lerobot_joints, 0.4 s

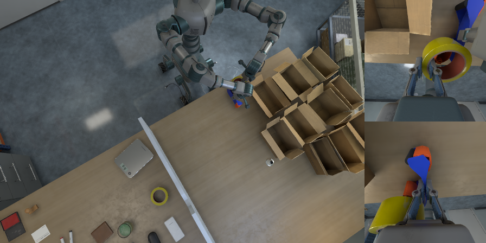R joints 105 2 -113 54 -66 84 -131, 589 -14 52, -17 -5 -98, -2 -100 5, 3. L joints 108 26 -100 92 98 -85 63, 536 89 111, -1 1 -100, -2 -100 -1, 15. Torso joints 237. Base. Camera 837 -581 1536, -19 11 -98, 52 85 0
{"right_j1.pos": 104.7, "right_j2.pos": 2.0, "right_j3.pos": -112.7, "right_j4.pos": 54.1, "right_j5.pos": -65.9, "right_j6.pos": 84.5, "right_j7.pos": -130.9, "right_grip.pos": 3, "left_j1.pos": 108.0, "left_j2.pos": 26.3, "left_j3.pos": -99.9, "left_j4.pos": 91.8, "left_j5.pos": 98.3, "left_j6.pos": -84.7, "left_j7.pos": 63.0, "left_grip.pos": 16, "t1.pos": 236.7, "forward.pos": 0.0, "left.pos": 0.0, "turn_left.pos": 0.0}

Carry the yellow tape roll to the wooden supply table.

{"right_j1.pos": 104.7, "right_j2.pos": 2.0, "right_j3.pos": -112.7, "right_j4.pos": 54.1, "right_j5.pos": -65.9, "right_j6.pos": 84.5, "right_j7.pos": -130.9, "right_grip.pos": 16, "left_j1.pos": 108.1, "left_j2.pos": 26.4, "left_j3.pos": -99.9, "left_j4.pos": 91.9, "left_j5.pos": 98.4, "left_j6.pos": -84.6, "left_j7.pos": 63.0, "left_grip.pos": 0, "t1.pos": 236.7, "forward.pos": 0.1, "left.pos": -0.1, "turn_left.pos": 0.0}
